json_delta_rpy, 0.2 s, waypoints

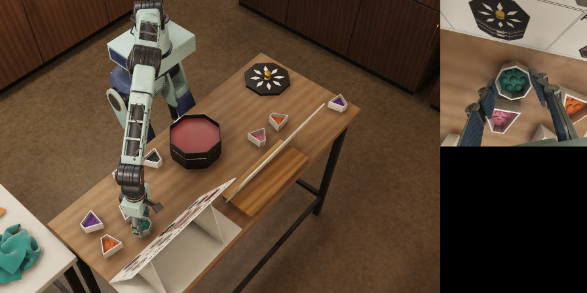R 472 -498 39, -1 1 -100, 47 -88 -1, 57. Base. Camera 1196 -950 1479, -41 47 -78, 75 66 1

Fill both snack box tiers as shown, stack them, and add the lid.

{"arm": {"position": {"x": -1.3, "y": 3.2, "z": 12.1}, "grip": 0.34}}
